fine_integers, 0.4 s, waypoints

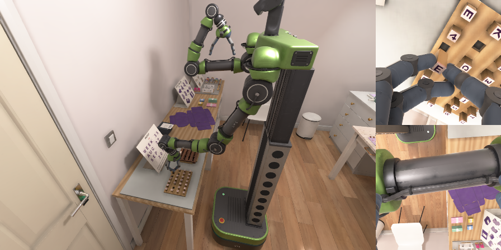R 266 -213 1587, 0 0 -100, 100 0 0, 126, tips 0 -75 146, 12 74 147, -12 74 147. L 538 188 884, 14 21 -97, -91 -35 -21, 0, tips 0 13 145, 12 -11 145, -12 10 129. Base. Camera 211 986 1831, 20 -81 -56, -98 -22 -3
26607,-21291,158727,-22201,-22202,29,12610,0,-7484,14559,1152,7362,14675,-1152,7362,14675,53761,18801,88362,-23921,16103,76,0,0,1277,14535,1151,-1072,14457,-1151,1007,12914,0,0,0

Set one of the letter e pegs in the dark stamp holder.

26597,-21324,158726,-22207,-22209,14,12610,0,-7483,14560,1152,7360,14675,-1152,7360,14675,53111,11018,89916,-19041,20841,-1671,43,0,687,14301,1151,-430,14192,-1152,1215,12827,-5,1,-1
